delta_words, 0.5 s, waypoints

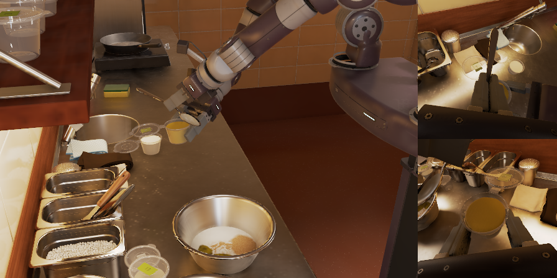R -77 530 1073, -57 49 -66, -76 1 65, 57. L -91 432 1035, -68 65 34, 44 -2 90, 7. Camera 676, 0 46 89, 100 0 0

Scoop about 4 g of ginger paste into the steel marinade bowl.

R right 15 down 2 near 66 tipnear 3 ccw 7 tipright 3 close 6 L left 31 down 9 near 8 tipaway 1 cw 7 tipleft 4 close 1
